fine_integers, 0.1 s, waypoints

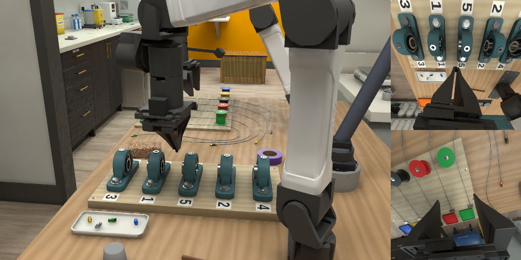R 397 -294 107, -6 1 -100, 0 100 1, 75. L 318 154 112, 0 0 -100, -100 5 0, 6. Camera 117 795 386, 23 -91 -34, -97 -25 0
39687,-29406,10691,-6,-30863,-117,7500,31820,15362,11186,21690,-22710,-63,580

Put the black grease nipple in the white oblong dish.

39690,-29390,10688,1,-30863,-116,7500,35238,20830,10188,23335,-21116,114,0
